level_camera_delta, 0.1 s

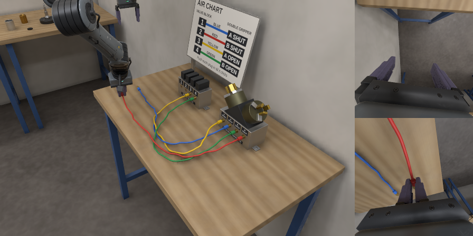R -262 684 1095, -11 94 32, -95 -1 -32, 13. L -271 495 1540, 0 100 0, -91 0 -41, 94. Base. Camera 747, 0 61 80, 100 1 0

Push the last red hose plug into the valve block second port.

R522480504500518500487 L500500500 B500500500
